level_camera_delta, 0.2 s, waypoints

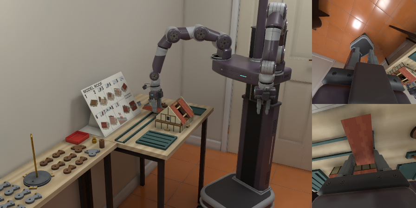R 8 890 2143, 8 100 -4, 46 0 89, 57. L 527 689 1626, 1 100 3, -99 1 15, 28. Base. Camera 948, 0 37 93, 100 0 0

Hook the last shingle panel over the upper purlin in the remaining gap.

R508451488508500505490 L500500500500501500500 B500500500
